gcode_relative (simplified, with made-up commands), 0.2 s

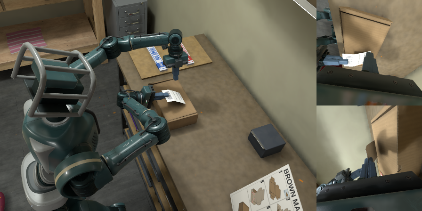R 517 112 953, 98 -6 -21, -21 1 -98, 0. L 602 180 980, -2 -25 -97, 100 -5 -1, 0. Base. Camera 43 -739 2039, 29 57 -77, 91 -41 5

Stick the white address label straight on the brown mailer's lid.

T2 G91 G1 X0.0 Y0.0 Z0.0 A0.0 B0.0 C0.0 S0.2
